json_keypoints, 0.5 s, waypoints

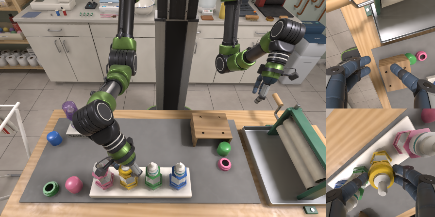R 738 -196 145, -1 -1 -100, -55 -84 1, 43, tips 0 -30 145, 12 30 146, -12 31 147. L 473 298 234, 0 0 -100, 93 -36 0, 36, tips 0 27 145, 12 -27 147, -12 -26 147. Base. Camera 988 -83 734, -66 1 -75, 0 100 2
{"right": {"points": [738.3, -194.6, 264.7, 754.9, -169.1, 144.4, 720.2, -222.0, 145.0], "thumb": [0.0, -30.1, 144.6], "index": [11.5, 29.9, 146.3], "middle": [-11.5, 30.7, 146.7]}, "left": {"points": [473.2, 298.5, 353.9, 499.2, 288.0, 233.9, 446.7, 308.5, 233.9], "thumb": [0.0, 27.0, 145.0], "index": [11.5, -26.7, 146.6], "middle": [-11.5, -26.3, 146.8]}, "base": [0.0, 0.0, 0.000]}

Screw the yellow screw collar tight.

{"right": {"points": [738.8, -195.3, 265.8, 762.5, -189.8, 145.8, 715.0, -200.2, 145.8], "thumb": [0.0, -19.3, 142.7], "index": [11.5, 20.8, 144.3], "middle": [-11.5, 20.7, 144.7]}, "left": {"points": [473.2, 298.7, 353.8, 499.3, 288.1, 233.8, 446.6, 308.7, 233.8], "thumb": [0.0, 27.0, 144.9], "index": [11.5, -27.0, 146.2], "middle": [-11.5, -26.2, 146.9]}}
